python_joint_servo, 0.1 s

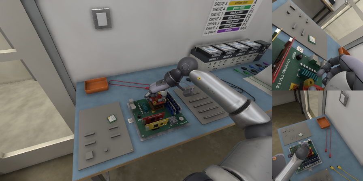R joints 156 95 43 109 114 79 143, 405 -304 75, 0 0 -100, 57 82 0, 13, tips 14 21 90, 14 57 91, 5 36 63, -9 34 56. Torso joints 653. Base. Head -30 42. Camera 122 -44 477, 64 -37 -67, -50 -87 0
arm.servo_j([2.714, 1.664, 0.752, 1.904, 1.989, 1.385, 2.496])
arm.gripper.move(0.013)
arm.move_thumb(0.014, 0.021, 0.090)
arm.move_index(0.014, 0.057, 0.091)
arm.move_middle(0.005, 0.036, 0.063)
arm.move_ring(-0.009, 0.034, 0.056)
torso.move(0.653)
base.move(0.000, 0.000, 0.000)
head.move(-0.523, 0.732)

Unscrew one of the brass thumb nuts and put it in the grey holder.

arm.servo_j([2.622, 1.678, 0.799, 1.922, 1.974, 1.347, 2.480])
arm.move_thumb(0.014, 0.021, 0.091)
